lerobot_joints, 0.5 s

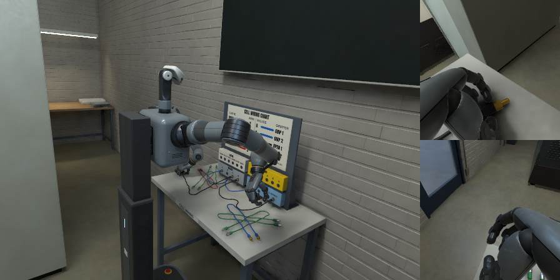R joints 97 113 -122 119 -101 95 31, 290 -491 225, 19 -48 -86, -98 -4 -20, 8, tips 17 29 108, 25 63 109, 6 44 75, -13 40 67. L joints 72 57 -123 76 -84 73 19, 400 399 -2, 13 28 -95, 94 -34 2, 13, tips 17 -26 107, 26 -67 108, 6 -44 75, -13 -40 66. Torso joints 744. Base. Camera -542 -1182 807, 58 77 -27, 81 -59 6
{"right_j1.pos": 96.5, "right_j2.pos": 113.3, "right_j3.pos": -122.3, "right_j4.pos": 118.7, "right_j5.pos": -100.7, "right_j6.pos": 95.2, "right_j7.pos": 31.2, "right_grip.pos": 9, "right_thumb_x.pos": 17.1, "right_thumb_y.pos": 28.7, "right_thumb_z.pos": 108.1, "right_index_x.pos": 25.5, "right_index_y.pos": 63.4, "right_index_z.pos": 109.0, "right_middle_x.pos": 5.6, "right_middle_y.pos": 43.8, "right_middle_z.pos": 75.1, "right_ring_x.pos": -13.1, "right_ring_y.pos": 40.5, "right_ring_z.pos": 67.0, "left_j1.pos": 71.8, "left_j2.pos": 56.7, "left_j3.pos": -122.8, "left_j4.pos": 75.8, "left_j5.pos": -84.5, "left_j6.pos": 72.5, "left_j7.pos": 18.9, "left_grip.pos": 13, "left_thumb_x.pos": 17.4, "left_thumb_y.pos": -26.1, "left_thumb_z.pos": 106.7, "left_index_x.pos": 25.8, "left_index_y.pos": -66.8, "left_index_z.pos": 108.4, "left_middle_x.pos": 5.6, "left_middle_y.pos": -44.1, "left_middle_z.pos": 74.7, "left_ring_x.pos": -13.1, "left_ring_y.pos": -40.3, "left_ring_z.pos": 66.5, "t1.pos": 744.4, "forward.pos": 0.0, "left.pos": 0.0, "turn_left.pos": 0.0}

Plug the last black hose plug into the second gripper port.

{"right_j1.pos": 96.6, "right_j2.pos": 113.2, "right_j3.pos": -122.3, "right_j4.pos": 118.8, "right_j5.pos": -100.7, "right_j6.pos": 95.3, "right_j7.pos": 31.2, "right_grip.pos": 9, "right_thumb_x.pos": 16.7, "right_thumb_y.pos": 28.1, "right_thumb_z.pos": 108.2, "right_index_x.pos": 25.5, "right_index_y.pos": 63.3, "right_index_z.pos": 109.0, "right_middle_x.pos": 5.6, "right_middle_y.pos": 43.7, "right_middle_z.pos": 74.2, "right_ring_x.pos": -13.1, "right_ring_y.pos": 40.5, "right_ring_z.pos": 67.5, "left_j1.pos": 72.0, "left_j2.pos": 57.0, "left_j3.pos": -122.9, "left_j4.pos": 76.2, "left_j5.pos": -84.6, "left_j6.pos": 72.5, "left_j7.pos": 19.0, "left_grip.pos": 7, "left_thumb_x.pos": 17.6, "left_thumb_y.pos": -30.2, "left_thumb_z.pos": 107.5, "left_index_x.pos": 25.8, "left_index_y.pos": -62.4, "left_index_z.pos": 109.4, "left_middle_x.pos": 5.6, "left_middle_y.pos": -43.7, "left_middle_z.pos": 74.1, "left_ring_x.pos": -13.1, "left_ring_y.pos": -40.3, "left_ring_z.pos": 66.4, "t1.pos": 744.1, "forward.pos": -0.1, "left.pos": 0.0, "turn_left.pos": 0.0}
